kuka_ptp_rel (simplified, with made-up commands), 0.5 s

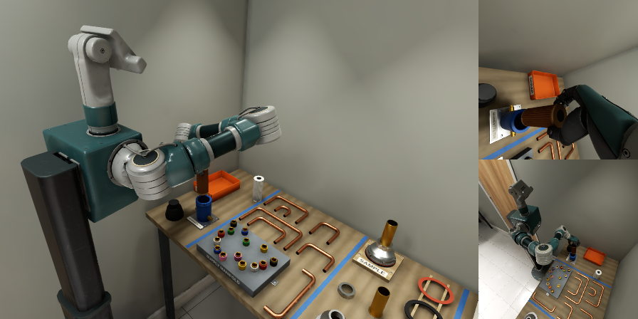R joints 104 23 -113 123 -131 71 -109, 466 36 1091, 17 -27 -95, 82 58 -2, 42, tips 15 19 124, 25 76 125, 5 75 126, -10 42 56, -22 41 51. Torso joints 830. Base. Camera -329 -690 1711, 73 50 -47, 59 -81 5

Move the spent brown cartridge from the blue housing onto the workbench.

PTP_REL {A1 -3.77, A2 -10.22, A3 -0.53, A4 -14.31, A5 0.10, A6 -6.48, A7 -4.83}
GRIP(27.4)
SET_torso({t1 -1.4})
